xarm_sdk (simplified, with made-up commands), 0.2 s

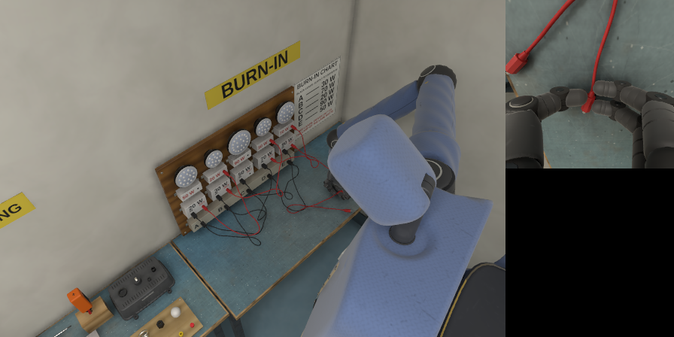R 458 -667 7, -6 -11 -99, 96 -28 -3, 5, tips 0 -15 157, 15 13 158, -15 13 160. Base. Camera 8 395 1424, 47 -50 -73, -78 -61 -8
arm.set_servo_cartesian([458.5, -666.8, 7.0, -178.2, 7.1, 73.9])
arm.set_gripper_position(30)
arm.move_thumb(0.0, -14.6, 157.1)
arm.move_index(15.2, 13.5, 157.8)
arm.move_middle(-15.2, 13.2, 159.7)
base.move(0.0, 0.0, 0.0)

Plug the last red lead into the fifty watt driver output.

arm.set_servo_cartesian([461.7, -659.5, 40.7, -178.2, 7.2, 76.5])
arm.set_gripper_position(0)
arm.move_thumb(0.0, -7.6, 153.6)
arm.move_index(15.2, 7.6, 155.8)
arm.move_middle(-15.2, 4.2, 156.2)
